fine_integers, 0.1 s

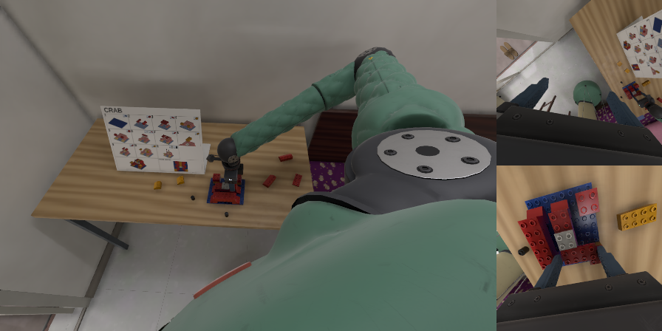R 514 -289 783, 0 0 -100, 74 -67 0, 66. L 733 323 1315, 0 0 -100, 0 -100 0, 110. Head -39 54. Camera 119 -46 1551, 45 -37 -82, -63 -78 1
51369,-28851,78347,-28715,-12733,39,6645,73276,32317,131511,-31406,-1,25,11000,-6827,9493

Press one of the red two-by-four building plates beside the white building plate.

51378,-28858,78336,-28713,-12737,28,7143,73318,32287,131473,-31396,1,30,11000,-6812,9491
